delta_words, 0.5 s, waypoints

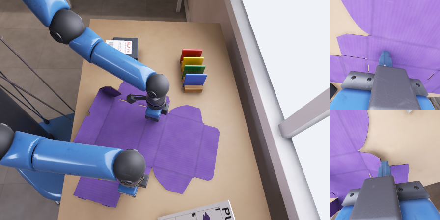R -41 718 114, -1 100 -1, -26 -1 -97, 0. L 23 754 370, 0 100 1, -25 1 -97, 0. Base. Camera 769, 7 88 47, 100 -8 0

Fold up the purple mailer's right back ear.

R right 11 up 19 away 37 tipaway 0 open 1 L left 1 down 4 near 1 tipaway 0 B500500500
